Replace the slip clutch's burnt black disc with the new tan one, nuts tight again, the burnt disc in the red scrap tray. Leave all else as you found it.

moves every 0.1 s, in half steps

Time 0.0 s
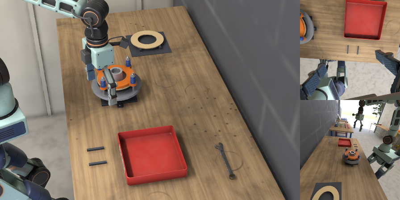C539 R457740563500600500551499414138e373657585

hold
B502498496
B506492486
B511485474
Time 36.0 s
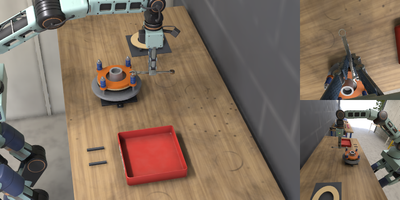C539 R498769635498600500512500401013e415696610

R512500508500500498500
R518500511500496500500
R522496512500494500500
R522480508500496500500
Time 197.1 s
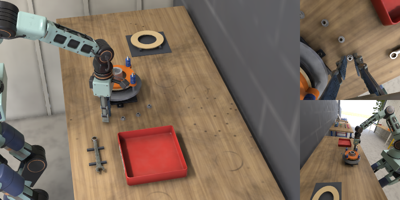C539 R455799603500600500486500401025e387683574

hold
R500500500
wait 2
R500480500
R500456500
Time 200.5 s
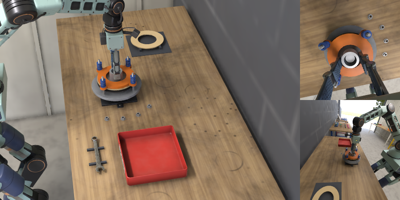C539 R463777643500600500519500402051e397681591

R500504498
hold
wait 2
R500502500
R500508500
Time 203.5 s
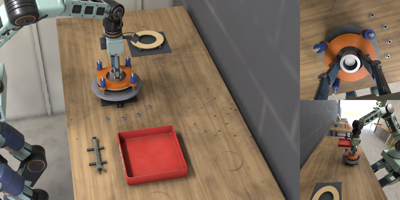C539 R463782643500600500519500402065e399682592

R500496500
R500488500
R500480500
R500474500
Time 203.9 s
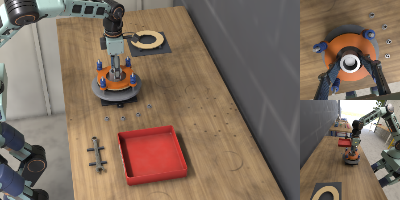C539 R463782643500600500519500402065e398681592

R500470500
hold
R500480500
hold
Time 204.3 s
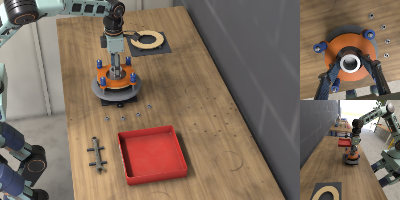C539 R463780643500600500519500402064e398681592

hold
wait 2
R498480500
R498476500
R498468498
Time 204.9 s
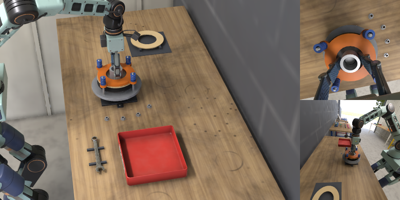C539 R463779643500600500519500402064e397681592

R498462498
R498454500
R498450500
R498448498e486488499
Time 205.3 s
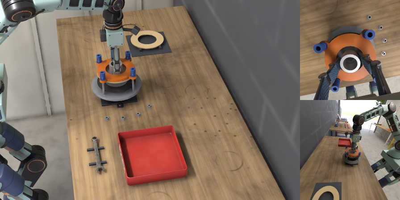C539 R463772643500600500519500402064e395678593

R500446498e486490499
R498446498e484488503
R498446500
R495452505
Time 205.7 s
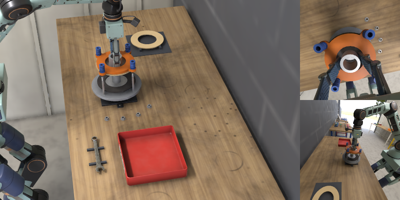C539 R463763643500600500519500402064e393677593

R491456516
R481466540
R469478564
R463486580e502490532
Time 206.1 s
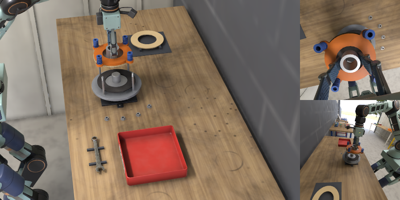C539 R459759651500600500519500402064e391674597

R463486580e504494532
R465484577e504494534
R463484578e505494538
R463484580e507496539
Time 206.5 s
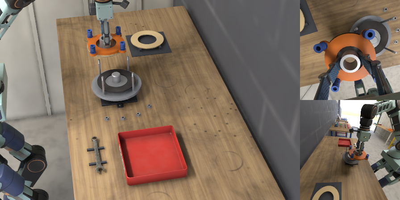C539 R452759668500600499519500402064e393673605

R463486580e507500539
R465486577e507500541
R465486575e510502543
R466488571e509504541
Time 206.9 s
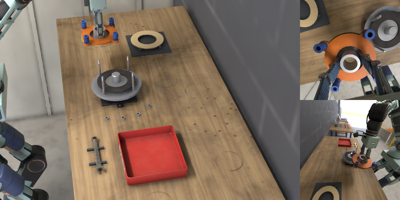C539 R444759686500600499519499402064e396674615

R469494564e509506539
R475512545e511508527
R486528523
R495542505
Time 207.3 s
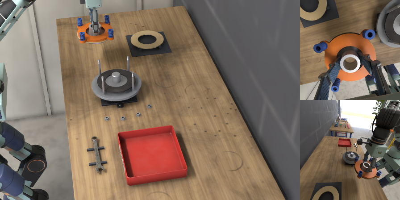C539 R439765697500600500519500402064e399676621

R498546500
R498548498
R498548498e518518501
R497548496
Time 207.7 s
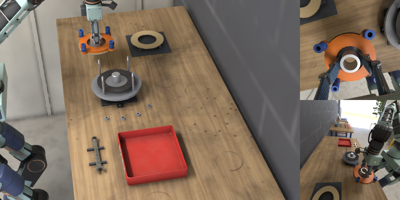C539 R440779697500600500519500402064e404680622

R497548496
R498540498
R496532499
R498522498
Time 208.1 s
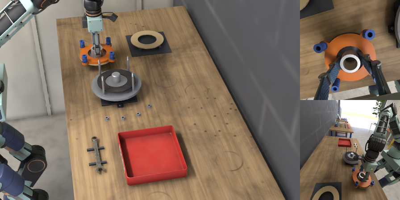C539 R440792697500600500519500402064e407685624

R498512498
R498506500e508508499
R498504498
R500500498
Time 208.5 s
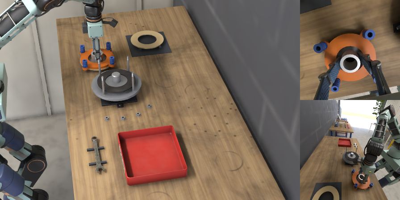C539 R440798697500600500519500402064e410687625

R500496498
R498498498
R500500498
R500502498
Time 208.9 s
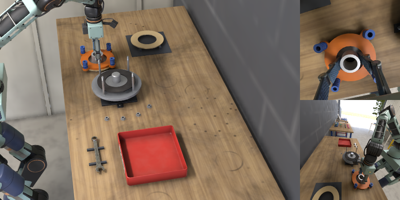C539 R440798697500600500519500402065e410688626

R500504498
hold
hold
hold
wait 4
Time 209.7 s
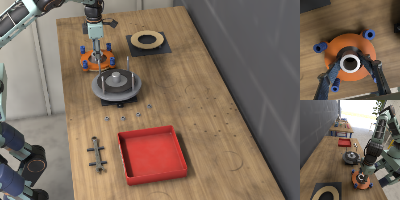C539 R440798697501600500519500402066e410688626

R500500500500500500490
R500498500500500500490
R500496500500500502490
R500496500502500502490
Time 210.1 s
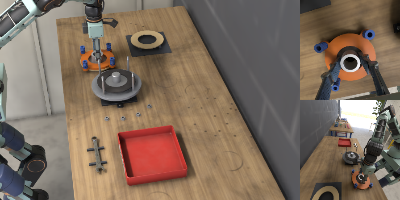C539 R440797697500600500519500402054e410688626

R500494500502500500490
R500492500
R498484500
R500472500500500500508
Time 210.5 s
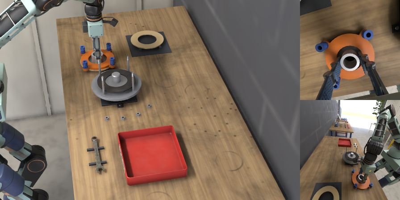C539 R440795697500600500519500402050e409687625

R500456502
R500446500
R500446498e484484491
R500446498e486486490
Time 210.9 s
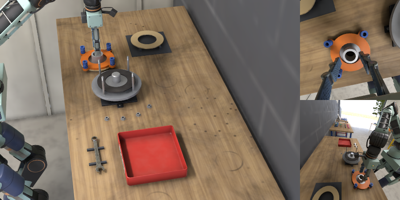C539 R440784697500600500519500402058e406683623

R502424500e478476492
R503400495500502500500e468468489
R502404477500512498500e460464481
R503424457500526498494
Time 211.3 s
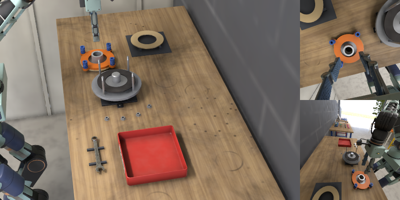C539 R440764694501600501513500401058e399676620

R506454430501554496500
R507478403503582493490
R506492387507592493500
R508500383507592493496e401454479
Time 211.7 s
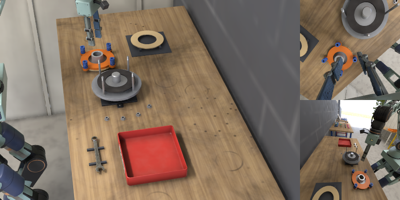C539 R441760672508600502454506411046e380664613

R509502379509594492500e403462493
R510502383511592494495
R509504389511592494500
R508512399511584494500
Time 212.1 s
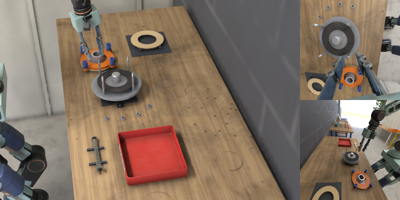C539 R443761647515599504408515464039e360657614

R510534431508554497500
R512554463504524497500
R514570487500506500500
R510572500
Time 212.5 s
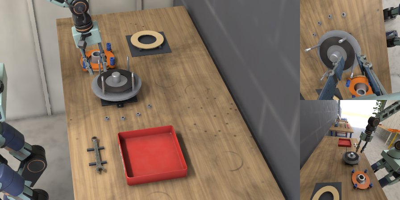C539 R446773639517599504403517482039e363658611

R509568505e556520474
R507554505e543518480
R505534503
R504518501
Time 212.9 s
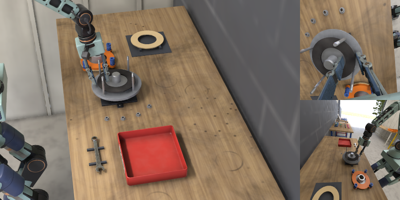C539 R447783640517599503403517481039e373662607

hold
R500502500
hold
hold
hold
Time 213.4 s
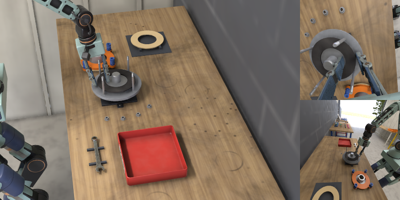C539 R448784640517598503403517481039e373662606

R500504500
R502508500
R502510500
R502508500
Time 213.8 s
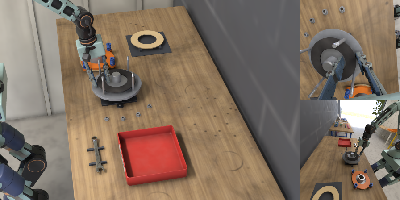C539 R448785640517598503403518481039e375663606

R500500500
hold
R500500500
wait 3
R500500500500500500481
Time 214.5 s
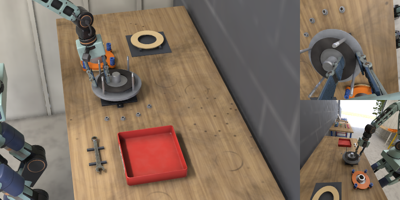C539 R448785640517598503403517481039e374663606

hold
hold
hold
hold
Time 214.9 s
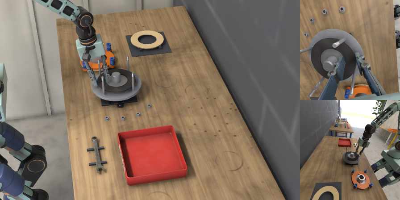C539 R448785640517598503403518481032e374663606

hold
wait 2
R500490500
R500478500
R500462500
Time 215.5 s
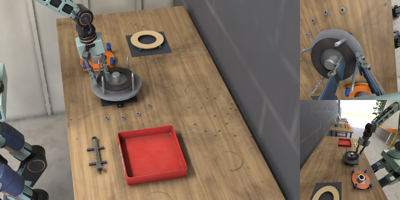C539 R448782640517598503403517481032e373662607

R500448500
R500442500
R502442500
R502444498
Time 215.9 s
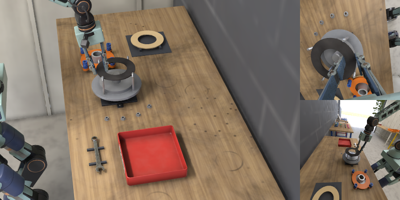C539 R448769640517598503403517481032e365659610

R502444498
R506450489500504500500
R515460471500508500500
R530480438500518502500
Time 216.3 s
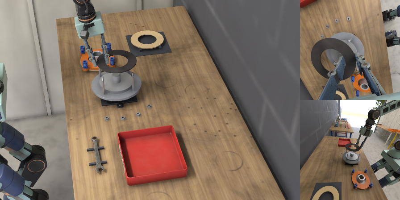C539 R450759635517598503403517486032e360657612

R544496407501526504500e531512458
R550506394501530504500e540518448
R551506389500530502500e538520453
R550502394500530500500e537522457
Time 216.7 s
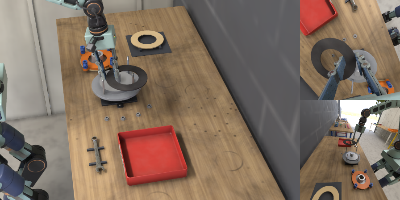C539 R461760612514599501401514508032e368661602

R550502394498530500500
R550504392498530500500
R552504393498530500500
R552504393498530500500
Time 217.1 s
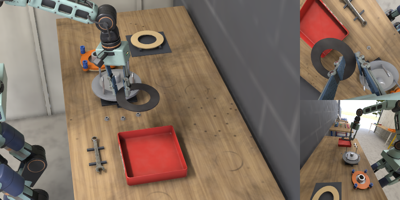C539 R472761588512599497406512531032e378667593

R550504392498530500500e547540457
R549504396500530500500e547546457
R547510398498528500500e548548463
R540528418498524498500
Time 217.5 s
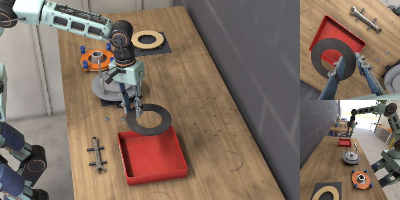C539 R482763565510599495415511551032e389678584

R528546442498516498500
R515550469498508498500
R506544489
R500524500
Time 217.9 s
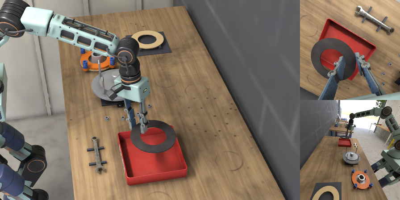C539 R485773559510599493418512556032e395684580

hold
R500498502
hold
R500502500
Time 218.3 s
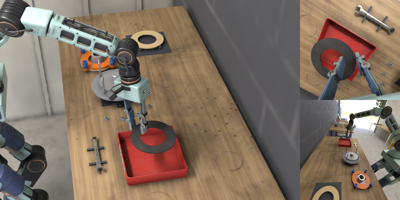C539 R485773559510599493418512555032e394684580

R500510502
R498524502
R499542504
R499554506
